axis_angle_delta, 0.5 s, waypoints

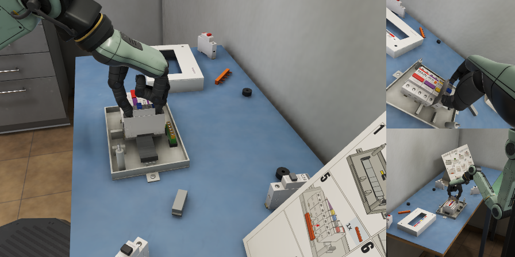R 226 -413 102, 0 0 -100, 68 -73 0, 24, tips 19 27 149, 20 85 150, 8 54 76, -13 52 68. Base. Camera -196 -732 451, 71 35 -61, 46 -89 3

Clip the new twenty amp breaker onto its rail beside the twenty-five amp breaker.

position: 0.5 0.3 -1.8; rotation: 0.90 0.33 0.29 1.7; gripper: 0.8; thumb: 0.1 1.9 -0.4; index: 0.2 -1.8 -0.4; middle: 0.0 -0.1 0.1; ring: 0.0 0.0 0.0
base: 0.0 0.0 0.0
